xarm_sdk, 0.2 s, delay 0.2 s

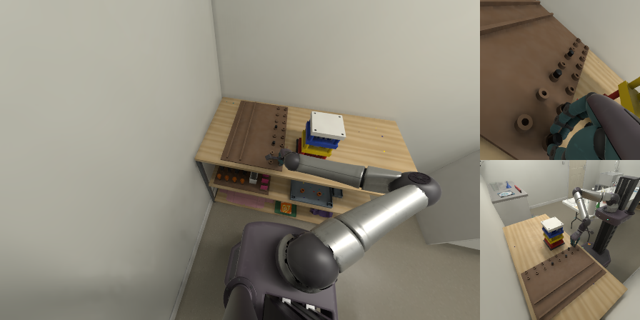R 537 45 37, 6 0 -100, 100 3 6, 12, tips 15 33 125, 24 60 125, 6 60 126, -10 41 66, -22 40 59. Base. Camera 11 167 799, 54 12 -83, 21 -98 0
arm.set_servo_cartesian([536.9, 44.8, 37.3, 176.7, -0.1, 91.9])
arm.set_gripper_position(110)
arm.move_thumb(15.4, 32.8, 124.5)
arm.move_index(23.6, 60.2, 125.3)
arm.move_middle(6.3, 60.4, 125.6)
arm.move_ring(-9.7, 40.5, 65.5)
arm.move_little(-21.6, 39.5, 59.2)
base.move(0.0, 0.0, 0.0)

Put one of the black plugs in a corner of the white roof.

arm.set_servo_cartesian([537.6, 44.7, 55.4, 176.7, -0.1, 91.9])
arm.set_gripper_position(0)
arm.move_thumb(16.4, 45.8, 120.5)
arm.move_index(22.6, 56.2, 123.3)
arm.move_middle(6.3, 55.3, 122.6)
arm.move_ring(-9.6, 40.5, 60.2)
arm.move_little(-21.1, 39.5, 54.9)
base.move(0.1, 0.1, 0.0)
